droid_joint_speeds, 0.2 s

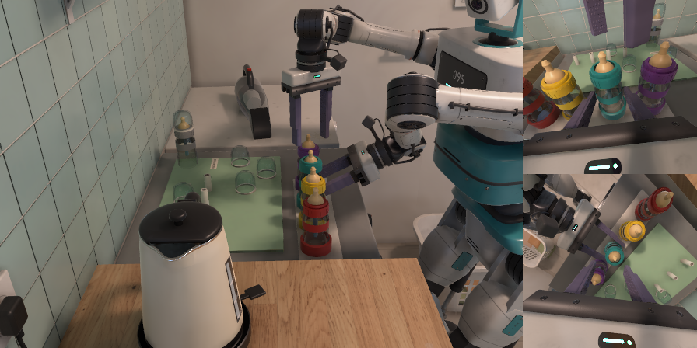R joints 104 18 -83 84 -78 103 -42, 468 -58 183, 0 -1 -100, 94 34 0, 67. L joints 102 -2 -125 121 -154 89 132, 475 -38 55, 88 -15 -46, -17 -99 0, 66. Torso joints 326. Base. Camera 738 1024 679, -12 -87 -47, -99 16 -4

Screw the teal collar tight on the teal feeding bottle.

[0.04, -0.16, -0.14, -0.12, 0.04, -0.15, -2.02, 0.48, 0.00, 0.00, 0.00, 0.00, 0.00, 0.00, 0.00, 0.48, 0.002, 0.000, 0.000, 0.00]
